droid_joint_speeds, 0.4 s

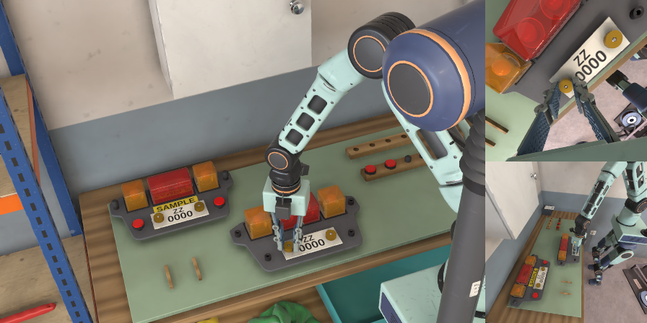R joints -24 38 11 115 -15 28 -103, 400 240 71, 0 0 -100, -52 -85 0, 24. Torso joints 427. Base. Camera -565 561 1187, 74 -18 -64, -30 -95 -8

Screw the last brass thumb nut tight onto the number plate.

[-0.42, -0.02, -0.50, -0.01, 0.66, 0.00, 1.63, 0.89, -0.001, 0.000, 0.000, 0.000]
